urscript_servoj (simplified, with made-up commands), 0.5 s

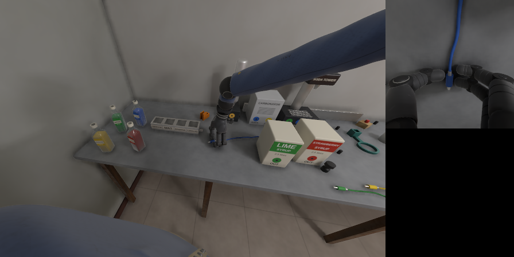R joints 117 -7 -122 97 -46 27 -36, 641 258 3, -9 7 -99, -62 -78 0, 21, tips 0 -21 159, 15 22 159, -15 21 160. Torso joints 562. Base. Head 35 40. Camera 125 48 567, 62 44 -65, 58 -81 0
servoj([2.0431, -0.1197, -2.1341, 1.6849, -0.8018, 0.4697, -0.6244])
rq_move(221)
set_thumb([0.000, -0.021, 0.159])
set_index([0.015, 0.022, 0.159])
set_middle([-0.015, 0.021, 0.160])
set_torso([0.562])
set_base([0.000, 0.000, 0.0000])
set_head([0.6189, 0.7002])

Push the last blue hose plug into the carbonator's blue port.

servoj([2.0403, -0.1182, -2.1348, 1.6847, -0.7987, 0.4681, -0.6265])
rq_move(239)
set_thumb([0.000, -0.017, 0.159])
set_index([0.015, 0.016, 0.161])
set_middle([-0.015, 0.013, 0.160])
set_base([0.000, 0.000, 0.0001])
